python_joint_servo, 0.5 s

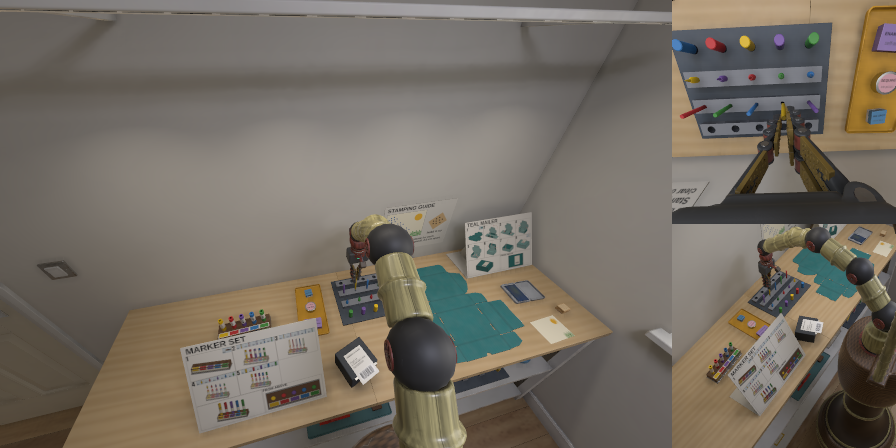R joints 16 48 21 61 0 50 -9, 748 -201 120, 1 0 -100, 12 99 0, 7. Torso joints 360. Base. Camera 65 157 1016, 74 -28 -60, -35 -94 0
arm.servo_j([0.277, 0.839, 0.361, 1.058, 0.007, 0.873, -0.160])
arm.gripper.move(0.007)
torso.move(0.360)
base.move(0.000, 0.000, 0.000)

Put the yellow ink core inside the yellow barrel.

arm.servo_j([0.179, 0.704, 0.350, 1.133, 0.006, 0.945, -0.062])
arm.gripper.move(0.005)
